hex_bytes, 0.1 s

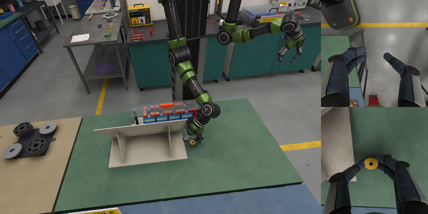R 125 837 589, 0 100 0, 97 0 26, 21, tips 0 -29 144, 12 9 146, -12 10 146. L 720 591 975, 1 100 0, 100 -1 -1, 41, tips 0 30 145, 12 -28 146, -12 -29 146. Base. Camera 859, -5 69 73, 100 7 0

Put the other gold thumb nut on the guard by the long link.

85E87F7498498147F0F3280080E7FF800800800800800800800800800800800800AC6800800800800800800800800800800800800
